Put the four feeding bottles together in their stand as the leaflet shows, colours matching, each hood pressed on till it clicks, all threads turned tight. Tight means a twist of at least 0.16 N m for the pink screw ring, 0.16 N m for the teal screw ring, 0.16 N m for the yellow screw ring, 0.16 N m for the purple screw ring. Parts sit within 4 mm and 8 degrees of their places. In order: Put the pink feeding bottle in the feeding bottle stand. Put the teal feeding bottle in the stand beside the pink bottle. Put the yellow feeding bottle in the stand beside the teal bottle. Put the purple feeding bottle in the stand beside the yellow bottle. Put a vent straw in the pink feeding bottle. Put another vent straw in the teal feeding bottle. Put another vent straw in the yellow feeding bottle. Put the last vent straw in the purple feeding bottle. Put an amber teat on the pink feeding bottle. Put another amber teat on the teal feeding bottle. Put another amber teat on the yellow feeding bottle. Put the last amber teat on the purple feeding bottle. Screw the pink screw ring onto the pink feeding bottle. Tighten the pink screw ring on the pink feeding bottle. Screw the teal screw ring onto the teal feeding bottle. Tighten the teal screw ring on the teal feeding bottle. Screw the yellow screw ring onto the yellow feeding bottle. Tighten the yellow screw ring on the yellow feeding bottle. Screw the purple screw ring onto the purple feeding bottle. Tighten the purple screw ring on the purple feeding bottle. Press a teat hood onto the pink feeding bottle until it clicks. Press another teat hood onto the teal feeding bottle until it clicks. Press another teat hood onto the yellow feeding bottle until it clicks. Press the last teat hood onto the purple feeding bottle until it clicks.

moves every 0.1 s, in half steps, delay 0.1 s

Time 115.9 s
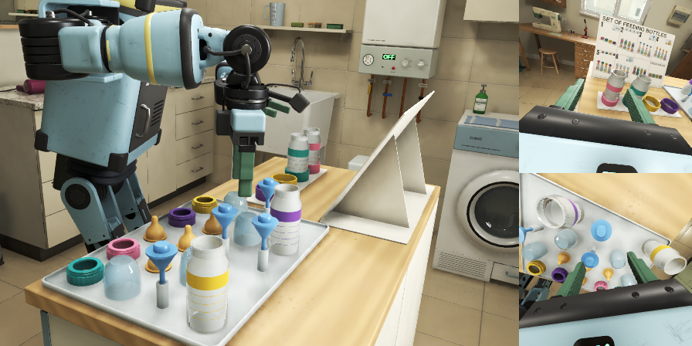C518 R494561426500600501515501401075e419512441 L520562603584518449448500415074e483520701

R471498393
R472502396498500501500
R474508405
R480514425
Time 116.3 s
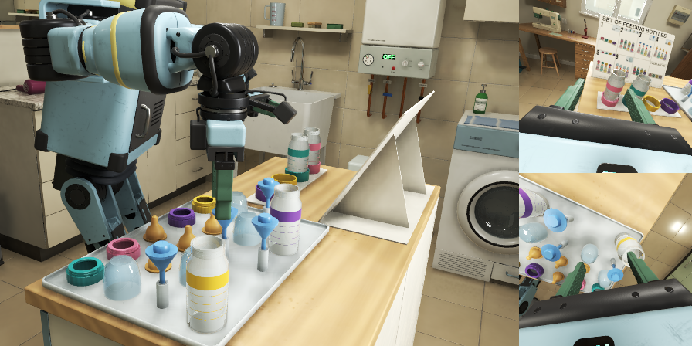C518 R488562403500600501515501401075e423512442 L520562603584518449448500415074e483520701

R490518455
R496514478
hold
hold
